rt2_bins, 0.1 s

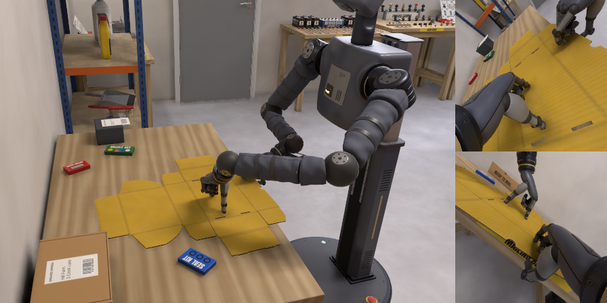R 405 -16 -6, 47 7 -88, 87 12 47, 28, tips 17 17 107, 16 77 107, 6 43 75, -10 40 66, -22 39 60. L 563 90 15, 1 0 -100, -8 100 0, 60, tips 15 5 125, 15 -96 126, 6 -44 70, -10 -40 62, -21 -39 56. Base. Camera 928 1199 778, -30 -84 -45, -95 32 4

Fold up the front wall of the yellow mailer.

0 130 128 129 128 129 129 180 128 128 128 128 128 128 128 128 128 128 128 128 128 128 128 128 128 128 128 128 128 142 128 127 128 128 129 128 128 128 127 128 128 127 128 128 128 128 128 128
